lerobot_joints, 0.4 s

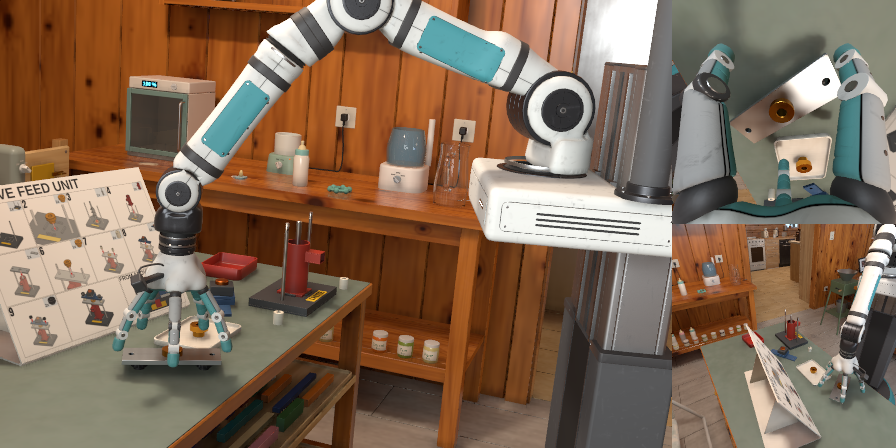R joints -10 60 85 0 34 85, 642 97 52, 1 0 -100, 26 -97 1, 158, tips 0 -90 147, 86 -28 147, 52 72 147, -53 72 147, -87 -28 147. Torso joints 810. Camera 313 1421 565, 6 -97 -22, -99 -7 8
{"j1.pos": -9.5, "j2.pos": 60.4, "j3.pos": 85.3, "j4.pos": -0.5, "j5.pos": 33.9, "j6.pos": 85.0, "grip.pos": 100, "thumb_x.pos": 0.0, "thumb_y.pos": -90.3, "thumb_z.pos": 146.9, "index_x.pos": 86.1, "index_y.pos": -27.9, "index_z.pos": 146.9, "middle_x.pos": 52.5, "middle_y.pos": 72.1, "middle_z.pos": 147.1, "ring_x.pos": -53.0, "ring_y.pos": 72.5, "ring_z.pos": 146.7, "little_x.pos": -86.5, "little_y.pos": -27.6, "little_z.pos": 146.8, "t1.pos": 809.8}

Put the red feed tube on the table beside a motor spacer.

{"j1.pos": -9.1, "j2.pos": 56.4, "j3.pos": 87.3, "j4.pos": 0.2, "j5.pos": 35.8, "j6.pos": 79.4, "grip.pos": 89, "thumb_x.pos": 0.0, "thumb_y.pos": -76.2, "thumb_z.pos": 146.6, "index_x.pos": 73.9, "index_y.pos": -24.1, "index_z.pos": 146.6, "middle_x.pos": 45.9, "middle_y.pos": 63.2, "middle_z.pos": 146.7, "ring_x.pos": -45.7, "ring_y.pos": 62.6, "ring_z.pos": 146.4, "little_x.pos": -73.7, "little_y.pos": -23.8, "little_z.pos": 146.7, "t1.pos": 810.0}
